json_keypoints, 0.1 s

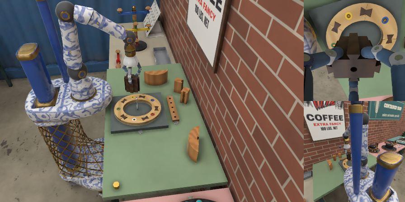R 369 -7 253, -1 -3 -100, 72 -70 1, 51, tips 0 -29 145, 23 8 143, -42 22 147. Base. Camera 355 -1145 1068, 8 74 -67, 99 -13 -2
{"arm": {"points": [369.6, -3.7, 373.0, 343.0, 18.1, 252.6, 394.3, -31.7, 253.6], "thumb": [0.0, -29.4, 144.5], "index": [22.6, 8.4, 143.3], "middle": [-42.1, 22.2, 147.4]}, "base": [0.0, 0.0, 0.000]}

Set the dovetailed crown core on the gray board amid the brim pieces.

{"arm": {"points": [384.2, -35.6, 381.8, 360.7, -23.6, 261.4, 406.1, -57.0, 262.4], "thumb": [0.0, -24.2, 142.7], "index": [16.1, 16.5, 142.6], "middle": [-18.3, 5.6, 141.0]}}
